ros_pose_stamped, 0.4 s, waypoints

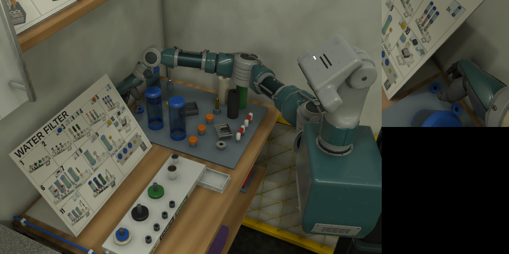R 664 -410 86, -2 18 -98, 98 21 2, 31, tips 15 15 124, 15 78 125, 7 43 74, -10 40 66, -21 40 59. Base. Camera 282 708 962, 10 -76 -64, -99 -12 -2
pose: {position: {x: 0.6639, y: -0.4101, z: 0.0857}, orientation: {x: -0.625, y: -0.775, z: -0.066, w: 0.063}}
gripper: {position: 0.0308}
thumb: {thumb_x: 0.0147, thumb_y: 0.0149, thumb_z: 0.1245}
index: {index_x: 0.0147, index_y: 0.0784, index_z: 0.1254}
middle: {middle_x: 0.0065, middle_y: 0.0431, middle_z: 0.0740}
ring: {ring_x: -0.0096, ring_y: 0.0401, ring_z: 0.0659}
little: {little_x: -0.0215, little_y: 0.0395, little_z: 0.0592}
base: {forward: 0.0000, left: 0.0000, turn_left: 0.000}

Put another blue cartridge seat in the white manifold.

pose: {position: {x: 0.6651, y: -0.4132, z: 0.0800}, orientation: {x: -0.565, y: -0.813, z: -0.089, w: 0.104}}
gripper: {position: 0.0307}
thumb: {thumb_x: 0.0148, thumb_y: 0.0149, thumb_z: 0.1245}
middle: {middle_x: 0.0066, middle_y: 0.0431, middle_z: 0.0741}
ring: {ring_x: -0.0096, ring_y: 0.0401, ring_z: 0.0654}
little: {little_x: -0.0210, little_y: 0.0396, little_z: 0.0587}
base: {forward: -0.0004, left: -0.0003, turn_left: -0.001}
